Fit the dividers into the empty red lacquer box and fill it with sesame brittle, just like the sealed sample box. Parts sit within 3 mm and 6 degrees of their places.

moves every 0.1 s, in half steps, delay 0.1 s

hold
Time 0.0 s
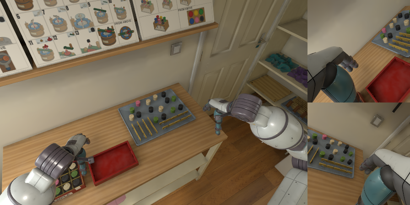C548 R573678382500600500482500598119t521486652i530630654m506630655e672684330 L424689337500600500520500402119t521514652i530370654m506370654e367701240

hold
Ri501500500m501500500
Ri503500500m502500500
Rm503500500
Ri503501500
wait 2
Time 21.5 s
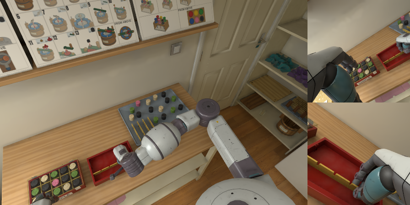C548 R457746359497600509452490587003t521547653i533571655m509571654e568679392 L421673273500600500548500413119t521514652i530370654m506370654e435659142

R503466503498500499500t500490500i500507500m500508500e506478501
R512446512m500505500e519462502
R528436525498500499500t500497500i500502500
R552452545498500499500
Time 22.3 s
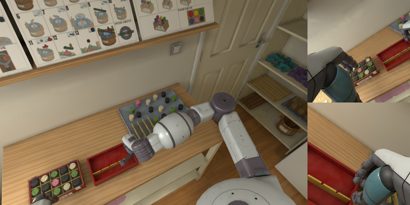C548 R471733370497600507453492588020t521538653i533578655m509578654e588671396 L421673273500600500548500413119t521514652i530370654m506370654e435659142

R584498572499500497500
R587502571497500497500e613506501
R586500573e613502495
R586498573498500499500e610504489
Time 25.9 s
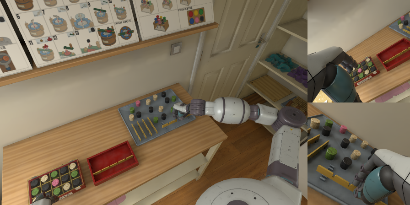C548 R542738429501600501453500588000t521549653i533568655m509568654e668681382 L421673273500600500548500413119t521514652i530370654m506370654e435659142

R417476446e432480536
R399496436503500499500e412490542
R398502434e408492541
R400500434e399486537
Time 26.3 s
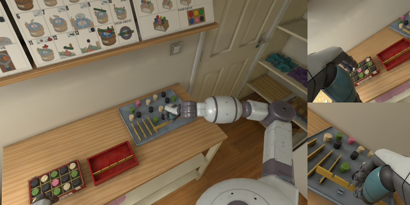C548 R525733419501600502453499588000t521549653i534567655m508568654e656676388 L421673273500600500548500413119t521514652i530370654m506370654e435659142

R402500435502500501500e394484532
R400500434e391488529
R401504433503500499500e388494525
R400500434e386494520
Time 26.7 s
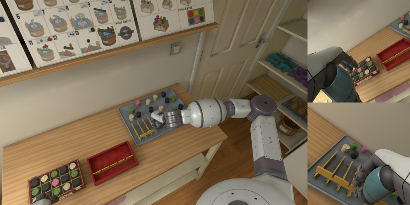C548 R502733404501600504453497588000t521549653i534567655m508568654e629673396 L421673273500600500548500413119t521514652i530370654m506370654e435659142

R400500434502500501500e381494513
R402500435502500501500e383494508
R402500435e377494501
R400498434504500502500e378494495
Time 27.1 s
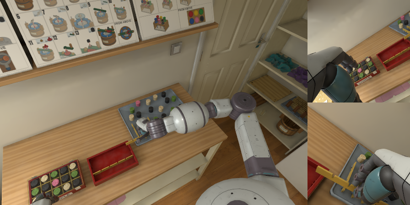C548 R484733392501600505453496588000t521549653i534567655m508568654e611673398 L421673273500600500548500413119t521514652i530370654m506370654e435659142

R400500434e378492488
R400498434e377494481
R403504433503500499500e380496476
R402500435e382498470 Le501500498
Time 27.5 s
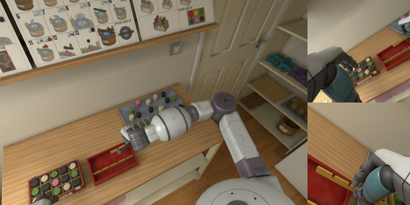C548 R464733379501600506454495589000t521549653i534567655m508568654e586671396 L421673273500600500548500413119t521514652i530370654m506370654e435659142

R401500437e390500467
R413510440502498501500e400506465
R425504452e417500466
R455516469 Le500504500
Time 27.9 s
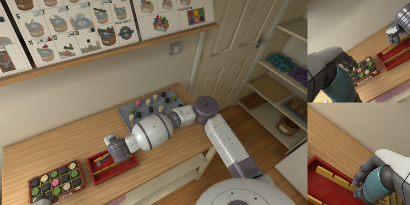C548 R444733367502600508453494588000t521549653i534567655m508568654e563671389 L421673273500600500548500413119t521514652i530370654m506370654e435659142

R482524486
R496516498
hold
hold
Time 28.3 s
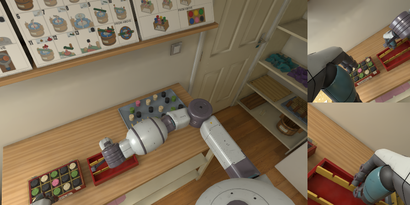C548 R440736364501600509453493588000t521549653i534567655m508568654e556673386 L421673273500600500548500413119t521514652i530370654m506370654e435659142

Rt501516494i497491496m500493497
hold
hold
R502504501501504503500
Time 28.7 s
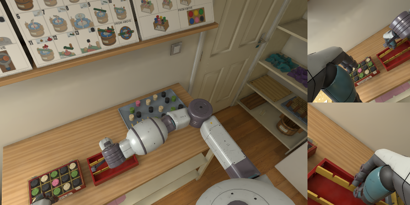C548 R440736364501600509453493588000t521549653i533567654m509568654e556673386 L421673273500600500548500413119t521514652i530370654m506370654e435659142

R504508500501504507500
R504510500
R502510501
R500510500500502500500e498500499
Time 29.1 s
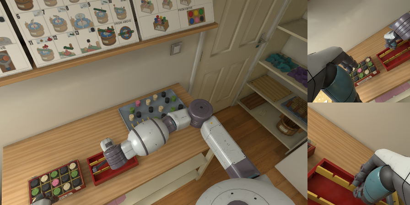C548 R441738364498600509455491589000t521549653i533567654m509568654e557675387 L421673273500600500548500413119t521514652i530370654m506370654e435659142

R500510500e498500499
Re500500500
hold
R500500500
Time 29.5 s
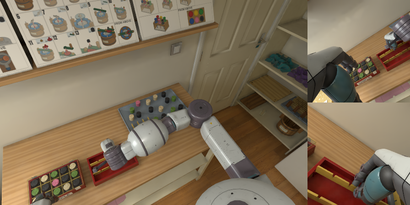C548 R440739364498600509456491589000t521549653i533567654m509568654e556675387 L421673273500600500548500413119t521514652i530370654m506370654e435659142

hold
hold
R496502498502500496500
R495504498502502496500
R495506498
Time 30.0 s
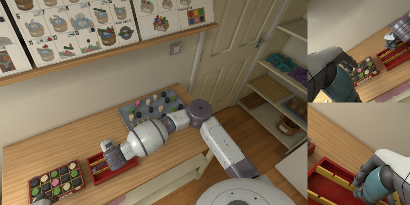C548 R440740364499600510456491589000t521549653i533567654m509568654e556675387 L421673273500600500548500413119t521514652i530370654m506370654e435659142

R498506499
R502506501497500501500
R502508501497500503500
hold
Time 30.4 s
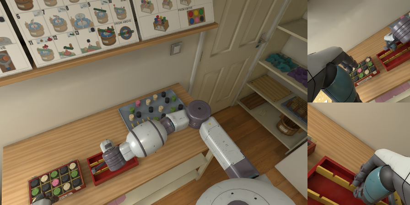C548 R440741364499600509456492590000t520549653i533567654m509568654e555676386 L421673273500600500548500413119t521514652i530370654m506370654e435659142

hold
R500500500
hold
R500502500
R500508500501500503500
R500516500
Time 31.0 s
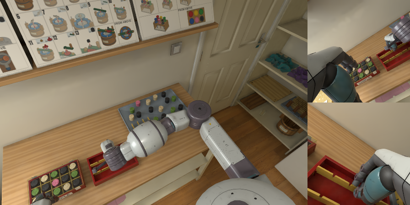C548 R440742364499600508456492590000t520549653i533567654m509568654e555677387 L421673273500600500548500413119t521514652i530370654m506370654e435659142

R502520501
R502518501e498502499
R500512500
hold
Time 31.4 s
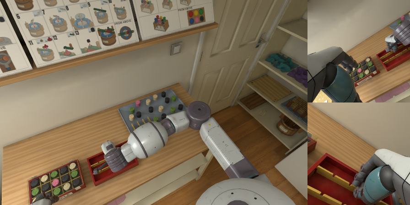C548 R440745364498600509457491590000t520549653i533567654m509568654e556679387 L421673273500600500548500413119t521514652i530370654m506370654e435659142

hold
hold
Rt502512496i499493497m500494497
Rt501504499i500498499m500498499
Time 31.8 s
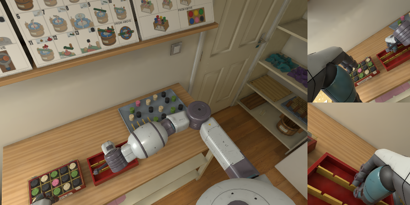C548 R440745364497600509457491590000t520549653i533567654m509568654e555678387 L421673273500600500548500413119t521514652i530370654m506370654e435659142

Rt500499500i500501500m500501500
hold
R500498500t500499500i500501500m500501500
R500492500i500501500m500501500
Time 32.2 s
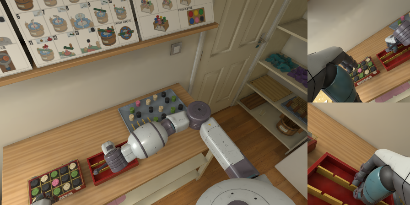C548 R440746364498600509456491590002t520547653i533569654m509570654e555678387 L421673273500600500548500413119t521514652i530370654m506370654e435659142

R500480500t500497500i500503500m500503500
R500470500500494500500t500493500i500507500m500506500
R503458503500482500500t501492500m500506500
R505454509499468497500t501495500
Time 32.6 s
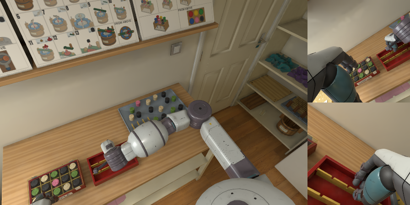C548 R440741364497600509454491588011t520543653i533573654m509574654e556677387 L421673273500600500548500413119t521514652i530370654m506370654e435659142

R514458519499462497500i501502500e558474521
R522468529498460499500e570480524
R529482539498460499500
R532494542498460499500
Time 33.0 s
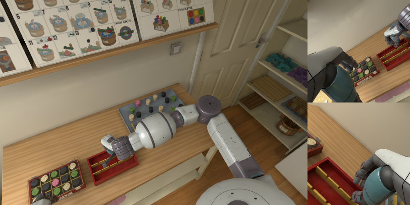C548 R443733368497600508432492573017t521539653i534577654m509577654e566672391 L421673273500600500548500413119t521514652i530370654m506370654e435659142

R531500544498460499500
R531500544498460499500
R531500544496460498500e570510515
R531500544496460498500e567502512
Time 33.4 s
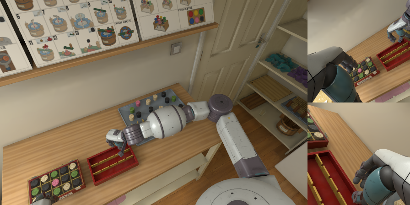C548 R449733376497600506414494551017t521539653i534577654m509577654e582674395 L421673273500600500548500413119t521514652i530370654m506370654e435659142

R531500544498460499500e561504509
R531500544499462497500e553512508
R531502544499462497500e545520507
R528500545498460499500e541518505
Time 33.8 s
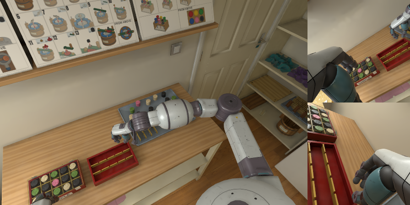C548 R456733385498600505403497526017t521539653i534577654m509577654e594675397 L421673273500600500548500413119t521514652i530370654m506370654e435659142

R529500543498460499500
R531500544497462497500
R531502544497462497500
R531500544499460497500
